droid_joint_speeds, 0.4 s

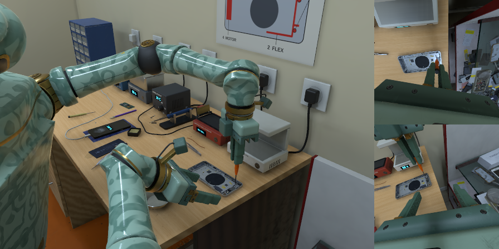R joints 100 20 -89 123 56 -95 -72, 555 43 82, 73 38 -56, 46 -89 1, 80. L joints 124 22 -104 71 -108 106 31, 646 145 95, 0 0 -100, 31 -95 0, 10. Torso joints 143. Base. Camera 520 -506 529, 0 89 -46, 100 -1 -2

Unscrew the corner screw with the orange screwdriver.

[0.00, 0.00, 0.00, 0.00, 0.00, 0.00, 0.00, 0.27, 0.07, -0.01, -0.12, 0.00, 0.14, -0.09, -2.00, 1.00, 0.000, 0.000, 0.000, 0.000]
